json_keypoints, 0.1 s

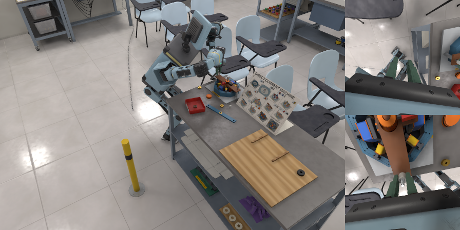R 448 24 117, 0 -1 -100, -56 -83 1, 19. L 310 218 184, 0 0 -100, 53 -85 1, 25. Base. Camera 956 -1867 1395, -34 66 -67, 91 42 -4
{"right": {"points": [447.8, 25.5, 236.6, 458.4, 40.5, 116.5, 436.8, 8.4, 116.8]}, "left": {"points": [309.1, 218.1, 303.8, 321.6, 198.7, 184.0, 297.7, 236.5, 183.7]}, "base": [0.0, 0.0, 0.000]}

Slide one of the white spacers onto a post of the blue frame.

{"right": {"points": [447.8, 25.4, 225.9, 455.6, 36.5, 105.8, 439.6, 12.6, 106.0]}, "left": {"points": [309.0, 218.1, 303.9, 321.6, 198.7, 184.0, 297.7, 236.5, 183.7]}}
